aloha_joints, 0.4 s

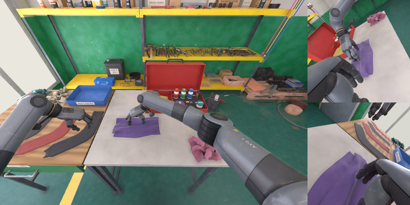R joints 67 12 -66 53 95 -56 -51, 605 113 859, 0 0 -100, -4 100 0, 72, tips 17 2 124, 28 91 125, 6 91 125, -13 41 67. L joints 3 56 8 109 87 -85 -47, 491 368 968, 1 0 -100, -44 90 -1, 34, tips 17 -21 124, 26 -72 125, 6 -72 125, -13 -40 66. Torso joints 700. Base. Head 0 42. Camera 134 1 1461, 74 0 -67, 0 -100 0
[0.058, 0.971, 0.145, 1.898, 1.526, -1.485, -0.825, 0.36, 0.017, -0.021, 0.124, 0.026, -0.072, 0.125, 0.006, -0.072, 0.125, -0.013, -0.040, 0.066, 1.168, 0.215, -1.155, 0.934, 1.663, -0.972, -0.897, 0.75, 0.017, 0.002, 0.124, 0.028, 0.091, 0.125, 0.006, 0.091, 0.125, -0.013, 0.041, 0.067, 0.700, 0.000, 0.000, 0.000, 0.001, 0.734]

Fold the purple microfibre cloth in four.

[0.053, 0.983, 0.164, 1.896, 1.534, -1.498, -0.813, 0.36, 0.017, -0.021, 0.124, 0.026, -0.072, 0.125, 0.006, -0.073, 0.124, -0.013, -0.040, 0.066, 1.162, 0.192, -1.153, 0.897, 1.661, -0.964, -0.919, 0.75, 0.017, 0.003, 0.124, 0.027, 0.091, 0.125, 0.006, 0.091, 0.125, -0.013, 0.041, 0.066, 0.700, 0.000, 0.000, 0.000, -0.001, 0.734]
